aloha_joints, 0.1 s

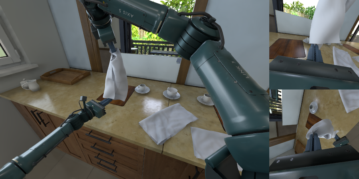R joints 119 18 -87 69 -107 105 142, 591 -154 451, 52 -34 -78, -83 3 -56, 3. L joints 56 12 -68 63 -17 18 -110, 626 -111 160, 47 -88 3, -88 -47 -2, 2. Torso joints 480. Head -25 31. Camera 111 -38 531, 78 -36 -52, -42 -91 0
[0.973, 0.206, -1.185, 1.092, -0.299, 0.310, -1.918, 0.02, 2.085, 0.313, -1.525, 1.209, -1.865, 1.835, 2.471, 0.03, 0.480, -0.436, 0.542]

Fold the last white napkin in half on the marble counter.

[1.081, 0.289, -1.299, 1.204, -0.309, 0.234, -1.816, 0.00, 2.081, 0.389, -1.528, 1.297, -1.875, 1.800, 2.384, 0.02, 0.480, -0.436, 0.542]
